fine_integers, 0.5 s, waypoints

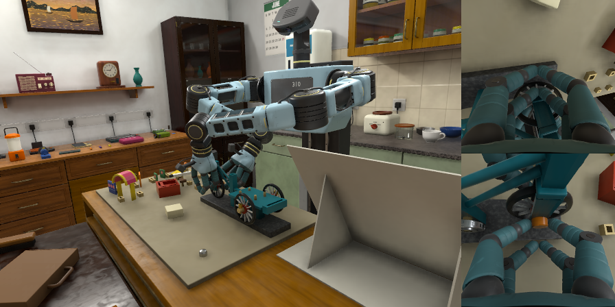R 403 -44 64, 63 -18 -75, -8 -98 17, 21, tips 18 -16 130, 19 21 131, -19 9 131, -19 -7 131. L 485 -47 77, -18 -25 -95, -3 -96 26, 0, tips 19 6 130, 19 -7 130, -19 -6 130, -19 7 130. Base. Camera 979 729 404, -60 -77 -23, -78 62 -6
40290,-4354,6378,27737,-205,10068,2060,1814,-1604,13050,1857,2076,13086,-1857,875,13073,-1857,-704,13095,48504,-4682,7733,28686,-782,-2613,0,1857,574,13021,1857,-743,13007,-1857,-577,13036,-1857,734,13031,0,0,0

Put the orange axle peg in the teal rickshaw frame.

40289,-4364,6364,27740,-207,10059,2985,1814,-2269,13053,1857,2330,13095,-1857,2202,13082,-1857,-2230,13106,48461,-4674,7755,28696,-783,-2617,0,1857,351,13010,1857,-421,12886,-1857,-254,12896,-1857,427,12903,-3,26,1
